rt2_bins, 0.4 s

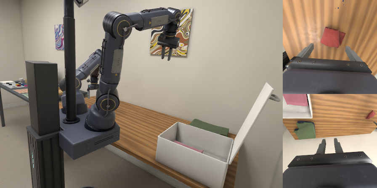R 397 -299 565, 36 27 -89, -28 94 17, 28. L 434 512 141, 0 0 -100, 100 6 0, 109. Base. Camera -393 -804 550, 74 63 -23, 66 -75 8

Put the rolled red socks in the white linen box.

0 128 128 128 128 128 128 191 129 128 109 128 128 124 2 128 128 128
